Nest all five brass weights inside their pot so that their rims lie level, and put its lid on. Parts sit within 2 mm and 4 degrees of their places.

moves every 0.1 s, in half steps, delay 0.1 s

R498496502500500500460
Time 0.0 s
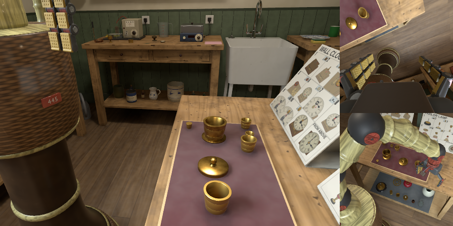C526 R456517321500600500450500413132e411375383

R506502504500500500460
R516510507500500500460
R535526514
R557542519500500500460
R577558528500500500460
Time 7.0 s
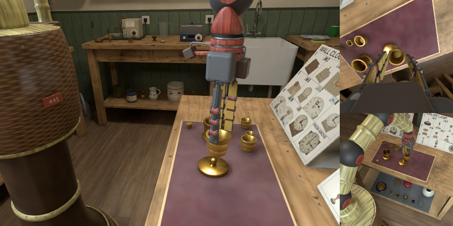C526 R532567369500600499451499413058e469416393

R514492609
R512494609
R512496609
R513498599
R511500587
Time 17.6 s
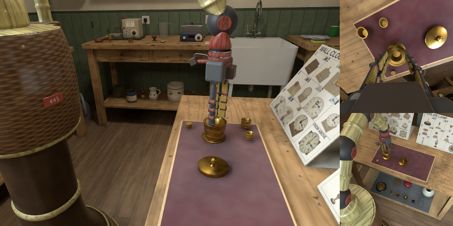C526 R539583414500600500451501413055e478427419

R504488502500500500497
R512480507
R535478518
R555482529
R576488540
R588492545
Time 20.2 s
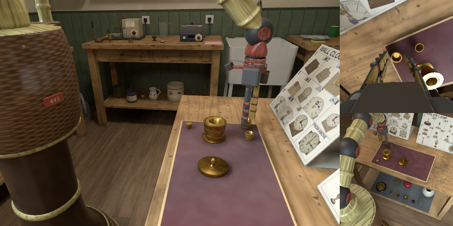C526 R570592429500600500451500413052e489453428

R496496500
hold
hold
hold
hold
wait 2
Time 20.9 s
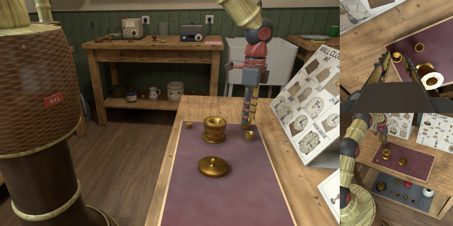C526 R570592429500600500451500413035e489453428

hold
R496496500500500500493
R496496500500500500504
hold
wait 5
R496482498
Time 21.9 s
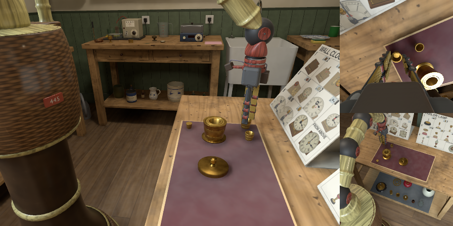C526 R570592429500600500451500413034e489453428

R494466498
R488434493
R475412489
R451408475
R424426462
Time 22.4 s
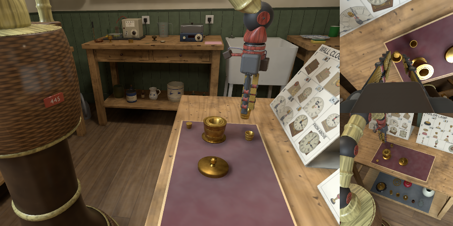C526 R567579428501600500451500413034e487442427

R404456453
R401480449
R408500455
R428504464
R451506477
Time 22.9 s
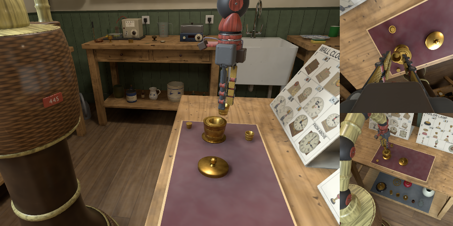C526 R544573417500600500451501413034e477422421

R473506486
R486504495
R494500498
hold
hold
hold
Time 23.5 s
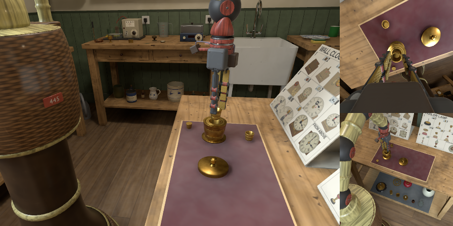C526 R540574415500600500451500413034e476421419

R496502500
R496512500
R496524500
R498528500
R498526500500500498500
R498520500
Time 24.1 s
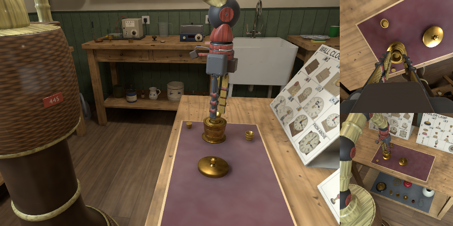C526 R539579415499600500451500413034e477424419

R496512500
R496506500500500500510
hold
hold
hold
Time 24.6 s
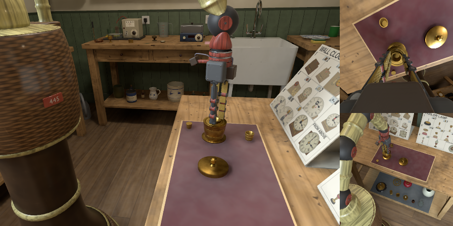C526 R539583415500600500451500413034e478427419

hold
hold
hold
hold
R504488496
R516480495
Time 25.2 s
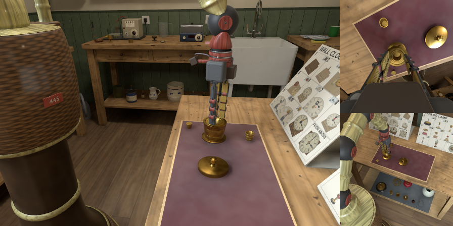C526 R540583415500600500451500413045e478427419

R547476491500500500497
R573482488
R595492483
R599504483
R583518486
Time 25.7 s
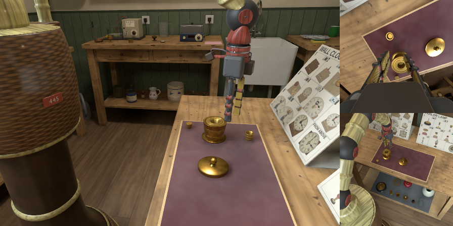C526 R553580412499600500451499413045e482433418

R557528491500500496500
R524526495
R506516498
R498506500
R496502500
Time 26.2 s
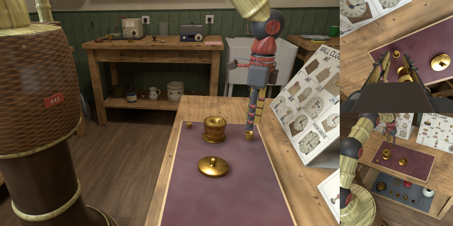C526 R567586410499600500451500413042e487446417

hold
R498498500
hold
hold
R498502500
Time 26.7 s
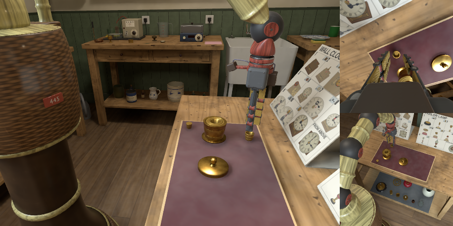C526 R567587410500600500451500413042e488447417

R498512500
R496522500
R496526500
R496520500
R498510500
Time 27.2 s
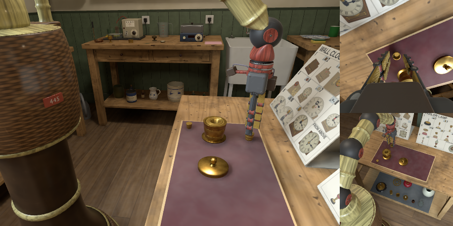C526 R567592410500600500451500413042e488451417

R498502500
hold
hold
R496494498500500500480
hold
hold
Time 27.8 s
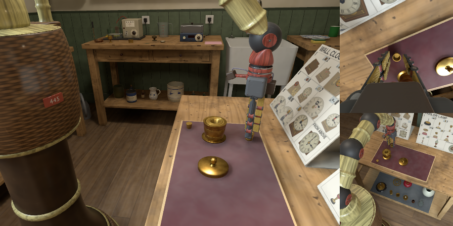C526 R567594410500600500451500413042e489453417

R498496500
hold
hold
hold
hold
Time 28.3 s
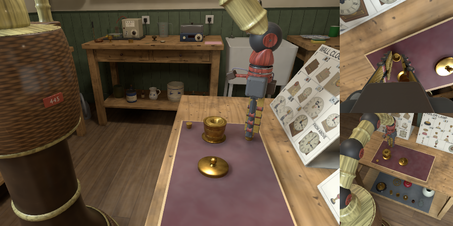C526 R567594410500600500451500413027e489453417

R496496500500500498492
hold
hold
hold
hold
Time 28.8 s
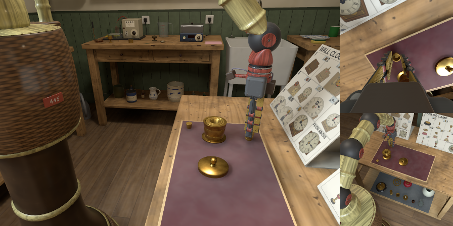C526 R567594410501600500451500413027e488452417

hold
hold
R496484500
R496468500
R490440501
R478420503
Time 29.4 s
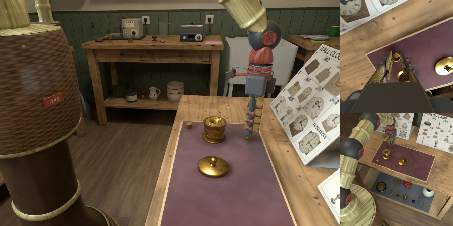C526 R567591410501600500451500413027e488450417

R456412506
R431422508
R409452513
R403478515
R411500513
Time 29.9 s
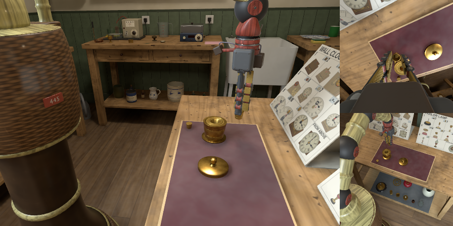C526 R555574412502600500451501413027e480428418

R431504508
R456506504
R476506501
R490502499
R494502500500500502500
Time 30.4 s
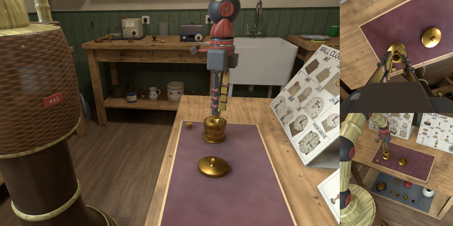C526 R540575415501600500451500413027e476422419

hold
hold
R496494500
hold
hold
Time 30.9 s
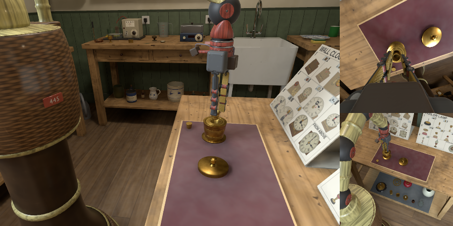C526 R539576415500600500451500413027e476422419

R498502500
R500508498
R498518498
R498522498
R496522500
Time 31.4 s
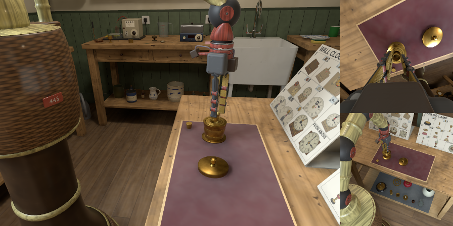C526 R540578415500600500451500413027e477424419

R496516500
R498508500
R496506500500500498510
Re516510497
hold
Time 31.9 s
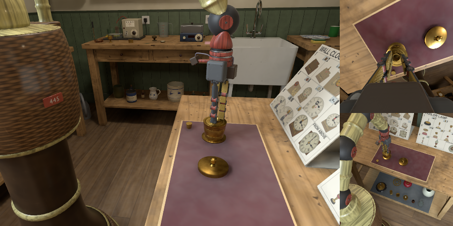C526 R540583415500600500451500413027e478427419

hold
hold
hold
hold
hold
R492486504
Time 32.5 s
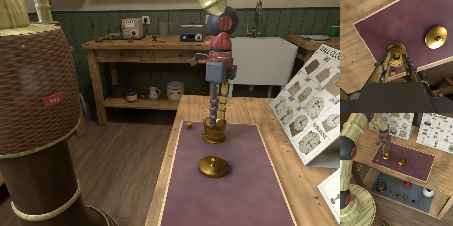C526 R540583415500600500451500413037e479427419

R483478511
R462476528
R437484545
R425494558
R421508560
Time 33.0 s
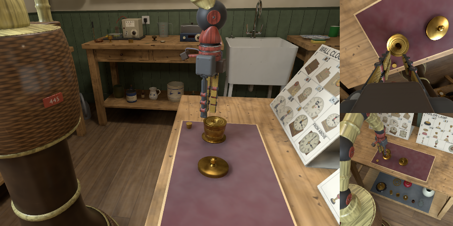C526 R531580422501600500451500413037e475421422

R437526549
R458536530
R479532513502500502500
R492520504
R498506500
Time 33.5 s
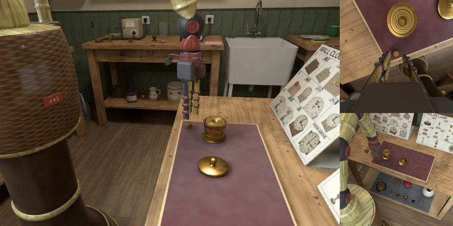C526 R520587431500600500451500413037e474422429

R494502500
hold
hold
hold
hold
hold
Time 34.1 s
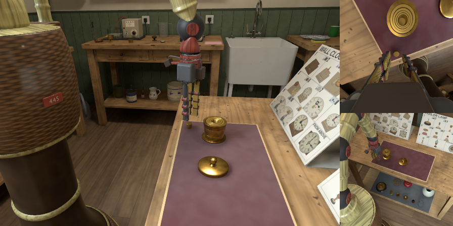C526 R520588431500600500451500413037e474423429

hold
R500496498
hold
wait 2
R498500500
R498506500
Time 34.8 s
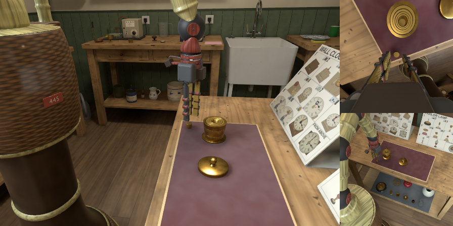C526 R520588431500600500451500413037e475424429

R498516500
R500520500
R498520500
R498518500
R498510500
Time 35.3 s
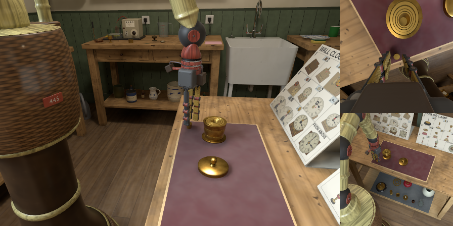C526 R520593431500600500451500413037e476427429

R498504498
R496500498
hold
hold
R498496500500500500479
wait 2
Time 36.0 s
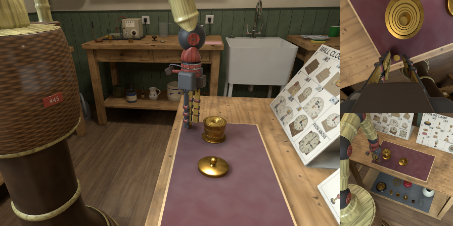C526 R521595431500600500451500413037e477429429

hold
hold
hold
hold
hold
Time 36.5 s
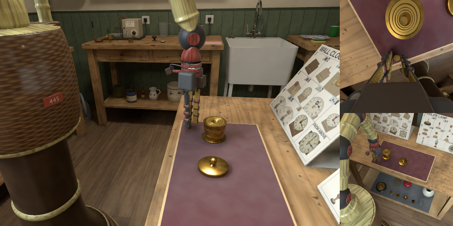C526 R521595431500600500451500413022e477429429

R496496500500500500492
hold
hold
hold
R498486500
R500470498
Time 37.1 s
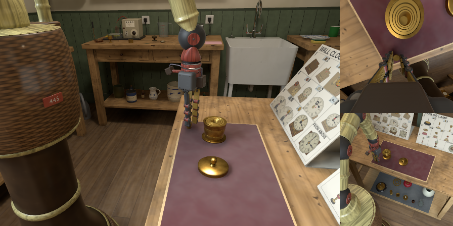C526 R520595431500600500451500413020e477429429

R504446496
R509426490
R523416477
R542420462
R559446447
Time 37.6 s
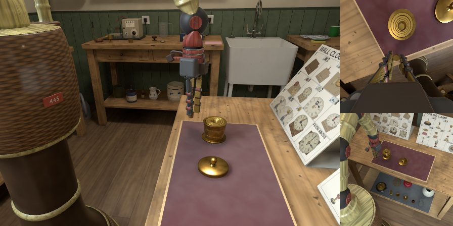C526 R523582429500600500451500413020e473419428

R567476442
R561498447
R548504461
R525506477
R509504488
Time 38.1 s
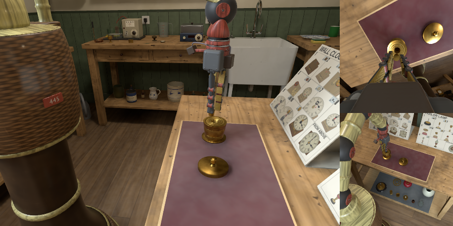C526 R538576416499600501451500413020e476421420

hold
R496500498
hold
hold
hold
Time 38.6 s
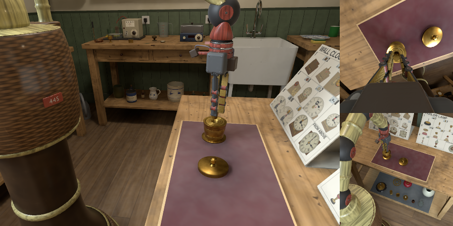C526 R539577415500600500451500413020e477423419

R498496500
hold
R498500500
R498506500
R498514500
R500518500
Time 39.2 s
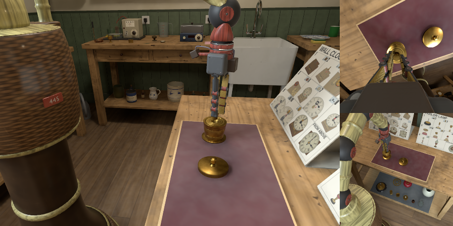C526 R540578415500600500451500413020e477424419

R500516498
R498512498500498498500
R496506500
R496502500500500498515
R498498500
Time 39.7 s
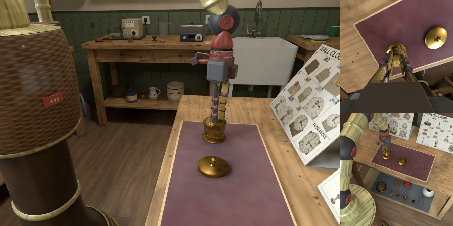C526 R540583415500600500452500412020e478427419

hold
hold
hold
hold
hold
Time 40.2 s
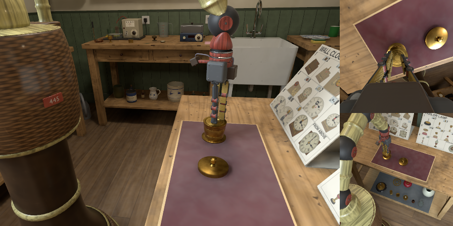C526 R540583415500600500451500413028e479427419

hold
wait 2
R494488492
R493482478
R489478451
R482482425
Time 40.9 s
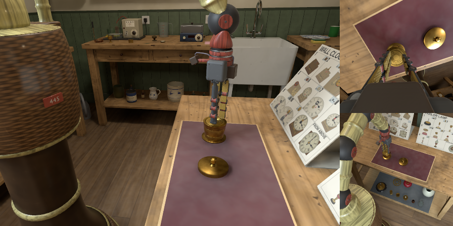C526 R540582413501600500451500413035e478426418

R479486403
R478492393
R478500391
R480504397
R483512415
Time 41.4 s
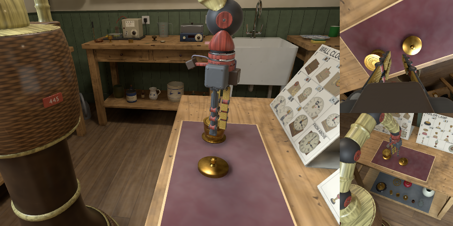C526 R535580389501600501451501413035e475424403

R485516437
R490516463
R495512484
R496506496
R496502498
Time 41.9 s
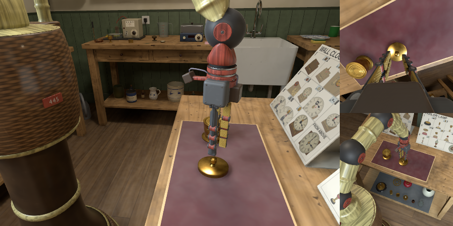C526 R532584375500600501451501413035e474428395

hold
hold
hold
R498496500
hold
R498502500
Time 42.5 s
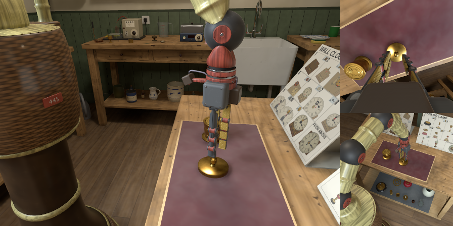C526 R532585375500600500451500413035e474429394

R498510500
R496522500
R496530500
R496532500
R498526500500500500500
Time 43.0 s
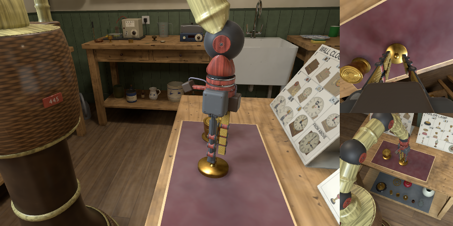C526 R532590375500600500451500413035e475432394

R498516500
R498508500
hold
hold
hold
